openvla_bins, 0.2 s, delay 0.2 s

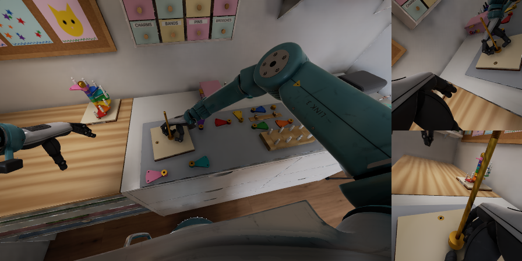R -116 38 623, -27 84 47, -87 -42 25, 25, tips 17 19 106, 16 74 107, 6 43 74. L -371 59 419, 0 62 79, -22 77 -60, 96, tips 15 12 123, 21 -106 124, 4 -106 125. Base. Head -12 52. Camera 538, 0 -62 -79

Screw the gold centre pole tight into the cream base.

128 128 128 129 109 102 64 128 128 128 128 128 128 128 128 128 128 128 128 128 128 128 255 128 128 128 128 128 128 128 128 128 128 128 128 128 128
